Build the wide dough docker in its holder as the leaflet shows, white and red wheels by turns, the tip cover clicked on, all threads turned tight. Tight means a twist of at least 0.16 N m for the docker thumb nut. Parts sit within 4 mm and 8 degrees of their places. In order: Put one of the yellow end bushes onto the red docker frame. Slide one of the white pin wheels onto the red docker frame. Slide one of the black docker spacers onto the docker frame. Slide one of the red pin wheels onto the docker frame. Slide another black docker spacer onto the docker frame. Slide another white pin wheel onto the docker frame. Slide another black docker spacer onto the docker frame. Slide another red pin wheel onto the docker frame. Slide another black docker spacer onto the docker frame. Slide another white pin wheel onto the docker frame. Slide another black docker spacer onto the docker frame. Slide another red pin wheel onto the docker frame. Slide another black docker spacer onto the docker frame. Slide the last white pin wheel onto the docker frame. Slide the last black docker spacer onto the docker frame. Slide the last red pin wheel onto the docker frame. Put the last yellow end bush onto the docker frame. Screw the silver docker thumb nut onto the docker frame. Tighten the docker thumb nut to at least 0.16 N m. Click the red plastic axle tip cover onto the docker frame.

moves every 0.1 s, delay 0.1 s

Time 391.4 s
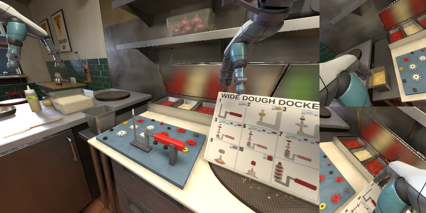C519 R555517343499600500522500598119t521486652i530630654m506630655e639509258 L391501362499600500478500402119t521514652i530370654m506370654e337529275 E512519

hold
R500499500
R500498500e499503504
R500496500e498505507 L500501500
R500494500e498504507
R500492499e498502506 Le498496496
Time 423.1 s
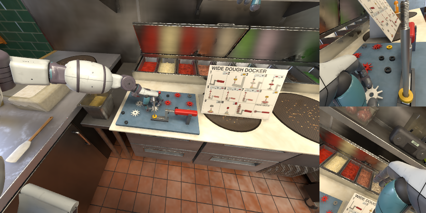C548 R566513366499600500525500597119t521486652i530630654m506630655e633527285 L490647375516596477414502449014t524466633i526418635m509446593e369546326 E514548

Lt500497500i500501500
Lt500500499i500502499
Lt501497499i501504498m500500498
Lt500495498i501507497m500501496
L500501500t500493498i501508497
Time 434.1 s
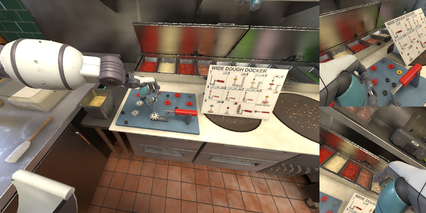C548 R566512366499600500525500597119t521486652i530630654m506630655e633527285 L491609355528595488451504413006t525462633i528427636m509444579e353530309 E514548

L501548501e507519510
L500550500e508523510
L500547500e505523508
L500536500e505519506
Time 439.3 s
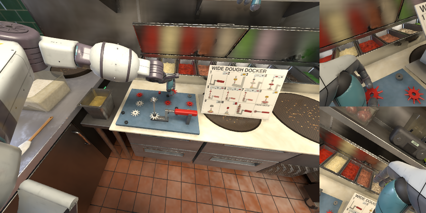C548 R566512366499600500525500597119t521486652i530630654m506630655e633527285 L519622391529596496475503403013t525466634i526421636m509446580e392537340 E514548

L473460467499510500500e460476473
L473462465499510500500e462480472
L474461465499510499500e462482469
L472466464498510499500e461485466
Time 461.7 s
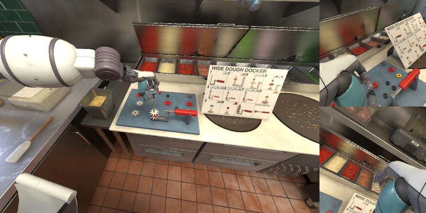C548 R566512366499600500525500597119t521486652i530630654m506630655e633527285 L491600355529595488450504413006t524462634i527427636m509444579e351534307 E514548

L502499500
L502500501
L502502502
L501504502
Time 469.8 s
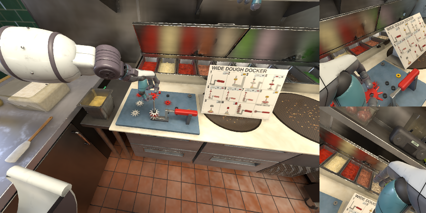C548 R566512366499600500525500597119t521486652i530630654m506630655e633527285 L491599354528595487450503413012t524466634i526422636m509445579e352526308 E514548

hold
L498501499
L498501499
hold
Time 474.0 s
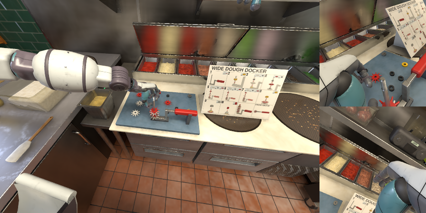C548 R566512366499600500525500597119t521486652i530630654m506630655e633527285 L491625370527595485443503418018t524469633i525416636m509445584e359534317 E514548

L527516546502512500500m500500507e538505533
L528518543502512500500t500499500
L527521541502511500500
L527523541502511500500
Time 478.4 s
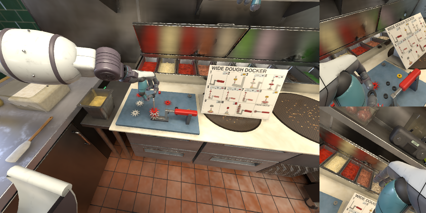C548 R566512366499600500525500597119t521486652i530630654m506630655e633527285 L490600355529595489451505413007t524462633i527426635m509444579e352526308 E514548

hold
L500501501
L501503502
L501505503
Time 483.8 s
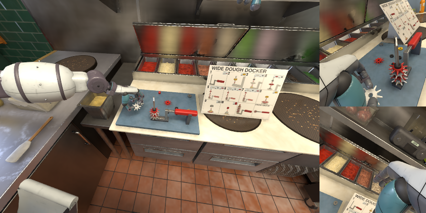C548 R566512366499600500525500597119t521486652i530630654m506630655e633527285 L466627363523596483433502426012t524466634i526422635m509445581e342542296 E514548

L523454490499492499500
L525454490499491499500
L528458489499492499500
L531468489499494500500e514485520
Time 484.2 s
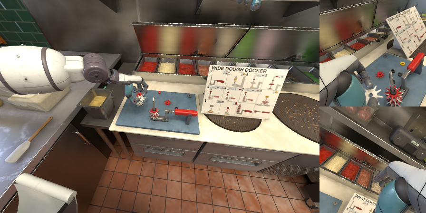C548 R566512366499600500525500597119t521486652i530630654m506630655e633527285 L474609360526595485442503419012t524466634i526422635m509444578e343537297 E514548

L532479490500495500500e517485523
L527495493
L519507496
L509508498
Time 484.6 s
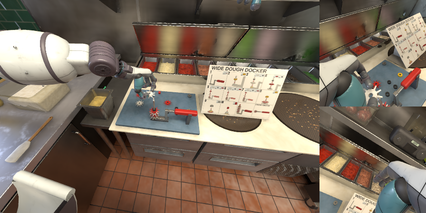C548 R566512366499600500525500597119t521486652i530630654m506630655e633527285 L488597355528595487450503414012t524466634i526422636m509444578e349532305 E514548

hold
hold
hold
L502501499
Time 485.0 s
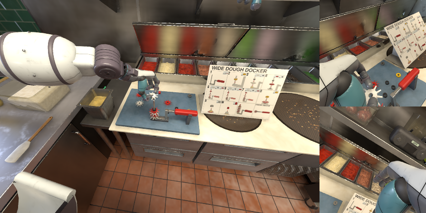C548 R566512366499600500525500597119t521486652i530630654m506630655e633527285 L490599354528595487449503414012t524466634i526422636m509444578e351532307 E514548

L503501500
L503502501
L501503502
L501505502
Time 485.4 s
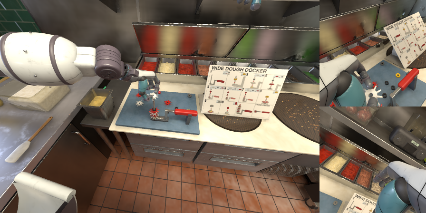C548 R566512366499600500525500597119t521486652i530630654m506630655e633527285 L491599354528595487449503414012t524466634i526422636m509444578e351533308 E514548

L501506502
L500509501
L500514500500499500500
L500522500
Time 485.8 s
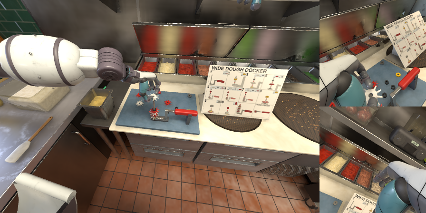C548 R566512366499600500525500597119t521486652i530630654m506630655e633527285 L491602355528595487449503414012t524466634i526422636m509444578e352533309 E514548

L500529500e503509504
L500535500e503510505
L500537500e505512506
L499532499
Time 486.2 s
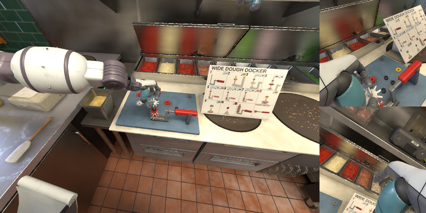C548 R566512366499600500525500597119t521486652i530630654m506630655e633527285 L492613355528595487450503414012t524466634i526422636m509444578e353537311 E514548

L500520500
L500510500
hold
hold
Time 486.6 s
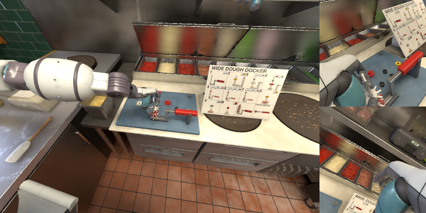C548 R566512366499600500525500597119t521486652i530630654m506630655e633527285 L492623355528595487450502413012t524466634i526422636m509444578e355541312 E514548

hold
L500501500t500493497i501506498
L499500501t500498499i500502499
L496492506500502500500t500501500i500499500
L493484512500504500500
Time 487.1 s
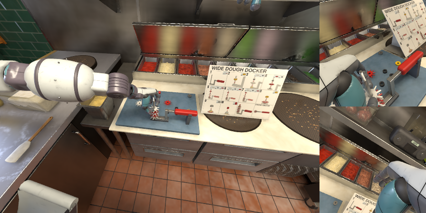C548 R566512366499600500525500597119t521486652i530630654m506630655e633527285 L491623355528595487450502413012t524466634i526422636m509444578e354541312 E514548

L494484519500507500500t500502500i500499500
L497490523500510500500t500502500i500497500m500501502
L504497524500512499500t500503500i499494500m500501507e512487512
L511501523500514499500t500501500m500502509
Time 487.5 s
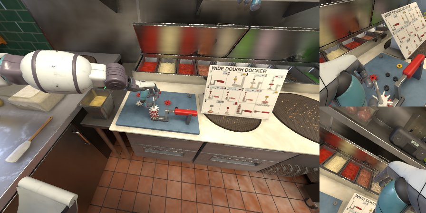C548 R566512366499600500525500597119t521486652i530630654m506630655e633527285 L489618362526595484442503419015t524468634i526420636m509445579e354538312 E514548

L517505521501515500500i500498499m500501509
L521509519501517500500t500499499m500500507
L524512516501518500500
L524514513501518500500m499499503
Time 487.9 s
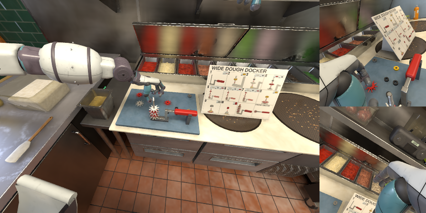C548 R566512366499600500525500597119t521486652i530630654m506630655e633527285 L495620371522595479425503434017t524469634i526416635m509447590e363534321 E514548

L525516509501517499500
L525517507501517499500m500500501
L525518505501518499500
L525518504501518500500e530522519
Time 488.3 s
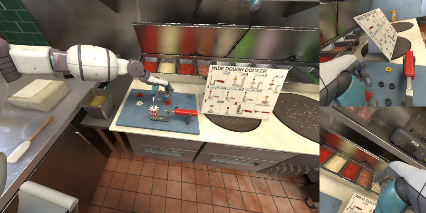C548 R566512366499600500525500597119t521486652i530630654m506630655e633527285 L506627375516595475411504456017t524468633i526416635m508446593e376542331 E514548

L524519502501517500500e531521518
L525519501501517499500e532521517
L526523499501517499500
L528524499501517500500
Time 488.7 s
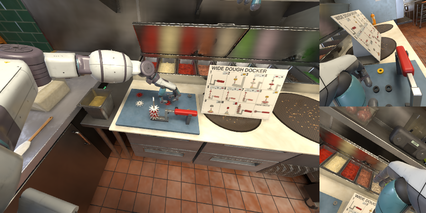C548 R566512366499600500525500597119t521486652i530630654m506630655e633527285 L516635376510596473402504480017t524468633i526416635m509446593e389551338 E514548

L525523499501512500500
L521520499501506500500
L511512499
hold
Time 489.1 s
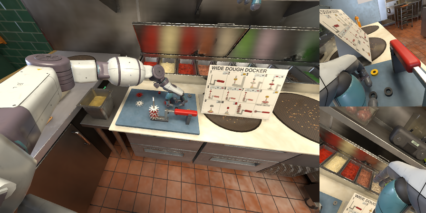C548 R566512366499600500526500597119t521486652i530630654m506630655e633527285 L526644375505596472400504498017t524468633i526416635m509446593e402560343 E514548

L499500500500500500500
L499500500
hold
L500501500t500498500i500501500
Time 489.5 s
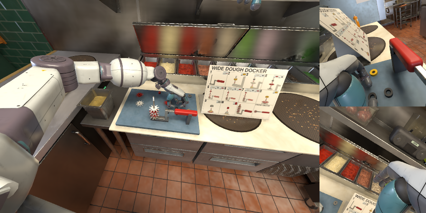C548 R566512366499600500525500597119t521486652i530630654m506630655e633527285 L527645375504596472400504499017t524468633i526416635m509446593e404561344 E514548

L500505500t500495500i500504500
L499508500e502501500
L499507500i501504500
L500502500i501504500
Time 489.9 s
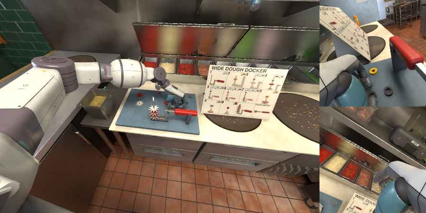C548 R566512366499600500525500597119t521486652i530630654m506630655e633527285 L527647375504596472400504499012t524464633i526419635m509446593e404562344 E514548

Lt500499500i501504500
Lt500498500i500504500
Lt500497500i500504500
Lt500497500i500504500
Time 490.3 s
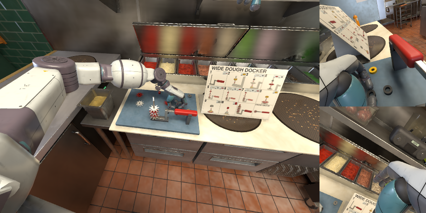C548 R566512366499600500525500597119t521486652i530630654m506630655e633527285 L527648375504596472400504499007t524462633i527424635m509446593e404562344 E514548

Lt500501500i499500500
Lt500498499i500502499m500500498
Lt500495497i501505497m500501496
L500498500t500493497i501507497
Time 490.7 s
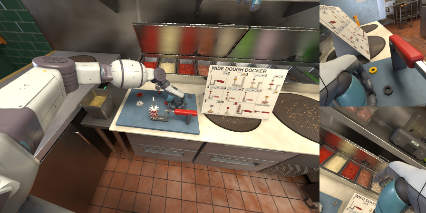C548 R566512366499600500525500597119t521486652i530630654m506630655e633527285 L527648375504596472400504499006t524462633i527425635m509446592e404562344 E514548

L498485499500498500500t501493497m500500496
L495470497500495500500t501492497i501508497m500500496
L490460494500489500500m500500496e474469494
L486459490499484500500t501492497m500500496e468463490
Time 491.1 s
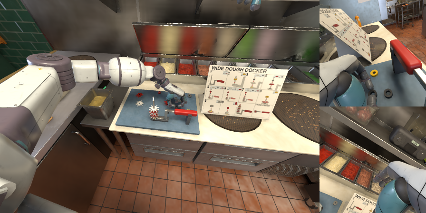C548 R566512366499600500525500597119t521486652i530630654m506630655e633527285 L526642374505596472400504496005t524461633i527426635m509446587e401558343 E514548

L483462489499481500500m500500496e466462486
L483464489499480499500e468462484
L483467489499481499500m500499497e471461483
L483469488499481500500e475462483
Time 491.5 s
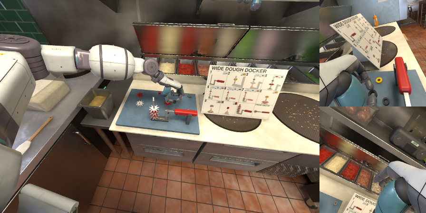C548 R566512366499600500525500597119t521486652i530630654m506630655e633527285 L520625371513596474405505470004t524461633i527426635m509446582e387542338 E514548

L483467489499481500500e476461481
L482468488498481500500m500499498e475465479
L481468488499481500500e476473478
L479469488499480500500e474481476
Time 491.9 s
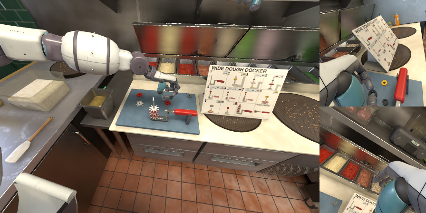C548 R566512366499600500525500597119t521486652i530630654m506630655e633527285 L513611366521595478417505444005t524461633i527426635m509445580e376526330 E514548

L477471487499480500500
L474475486499481501500
L470481485499483501500
L468490485499485500500
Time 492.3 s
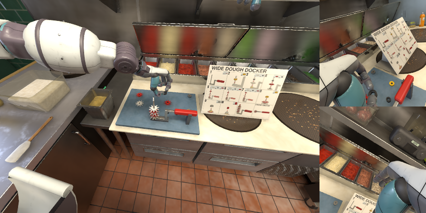C548 R566512366499600500525500597119t521486652i530630654m506630655e633527285 L503599361527595484437505423005t524461633i527426635m509445579e364521319 E514548

L471502486499490500500
L478512489499494501500
L488511494t501493497i501506497
Lt501495498i501504498
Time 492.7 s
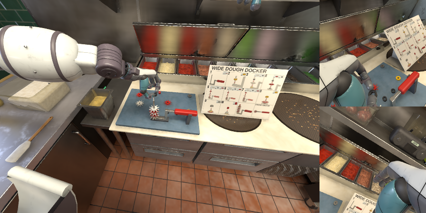C548 R566512366499600500525500597119t521486652i530630654m506630655e633527285 L493598356530595488449505414005t524461633i527426635m509445579e353526308 E514548

Lt501496499i501503499
Lm500500501
L500501500
L499502502m500500502
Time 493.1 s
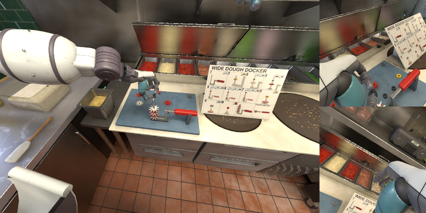C548 R566512366499600500525500597119t521486652i530630654m506630655e633527285 L490600355529595488450504413005t524461633i527426636m509445579e352527307 E514548

L499504504e502499502
L500505505e501499502
L501507504e503499503
L501509502
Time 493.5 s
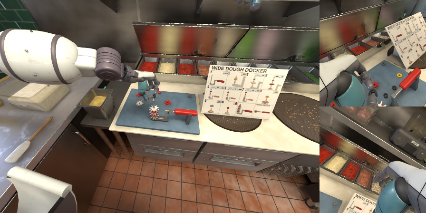C548 R566512366499600500525500597119t521486652i530630654m506630655e633527285 L490600355529595488450504413005t525461634i527426636m509445581e352527308 E514548

L500514499
L500521498
L500526500
L500531501
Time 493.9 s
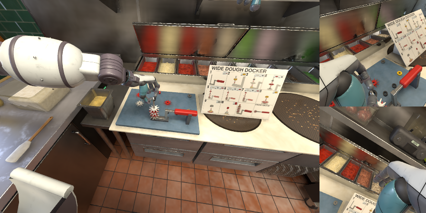C548 R566512366499600500525500597119t521486652i530630654m506630655e633527285 L491607356529595488450504413005t525461634i527426636m509444581e353529310 E514548

L500533501e505514507
L500527500e505510506
L500518500e503507504
L500509500i500504498m500500499e501504502
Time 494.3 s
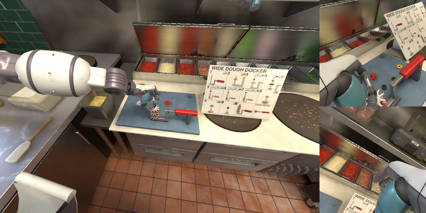C548 R566512366499600500525500597119t521486652i530630654m506630655e633527285 L491618356529595487450503413005t525461634i527426636m509444581e355534312 E514548

Le499502500
L500500500t500496498
Lm500500499
hold
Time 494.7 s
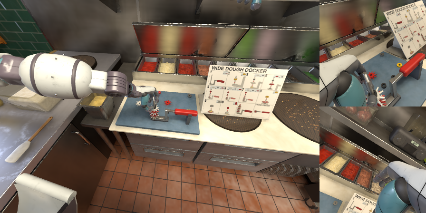C548 R566512366499600500525500597119t521486652i530630654m506630655e633527285 L491622356529595488450504413005t525461634i527426636m509444580e355535312 E514548

Lt500499500i500501500
L499500502t500501500i500499500m500500501
L495494508
L492488515t500502500i500498500
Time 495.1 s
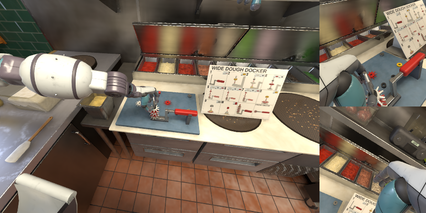C548 R566512366499600500525500597119t521486652i530630654m506630655e633527285 L490622356529595488450504413006t525461634i527426636m509445579e355535312 E514548

L495490527e504489503
L502498537t500504500i499494500m500501506e514488514
L514509543500502501500t500507500i499492500m500501509e527491527
L524518543501504502500t500509500i499490500m500501509e537494535
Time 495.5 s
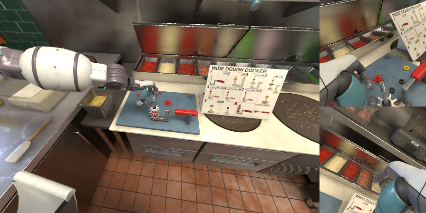C548 R566512366499600500525500597119t521486652i530630654m506630655e633527286 L489619367529595488450504413009t524464634i526423636m509445582e357531314 E514548

L531529537501505502500t500506500m500500506
L533534530501505502500t500502500m500500504
L534538521
L533539516501502501500e539522528
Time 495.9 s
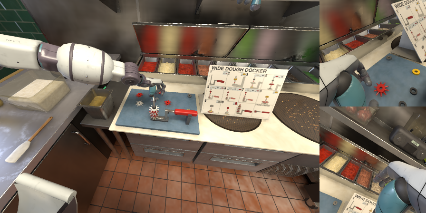C548 R566513366499600500526500597119t521486652i530630654m506630655e633527285 L500630382525596486444502417022t524472634i525413636m509446592e374531329 E514548

L527536511i500499499e531522521
L520528508e521520513
L510515504
hold
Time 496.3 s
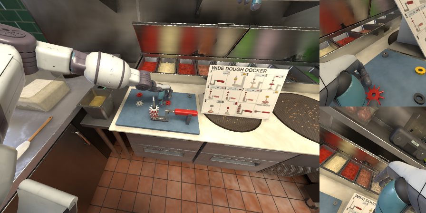C548 R566512366499600500525500597119t521486652i530630654m506630655e633527285 L512644388523596485442502418022t524471634i525412635m509446593e388538338 E514548

L499501499
hold
Lt500498500i500501500
L500504501t500495500i500505501
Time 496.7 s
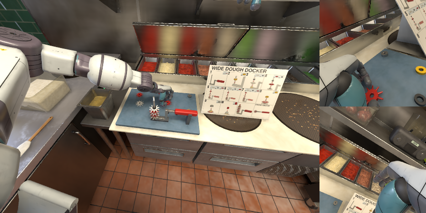C548 R566512366499600500525500597119t521486652i530630654m506630655e633527285 L513645388524596486442502418022t524471634i525412635m509446593e389540339 E514548

L500507501
L500506500i501505500
Li501506500
Lt500498500
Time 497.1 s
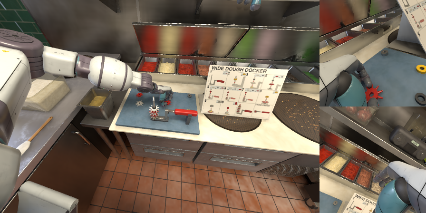C548 R566512366499600500525500597119t521486652i530630654m506630655e633527285 L513647388524596486442502418015t525467633i526417636m509446593e389541339 E514548

Lt499498500i500505500
Lt499496500i500505500
Lt500496500i500500499
Lt500495499i500500499
Lt500495499
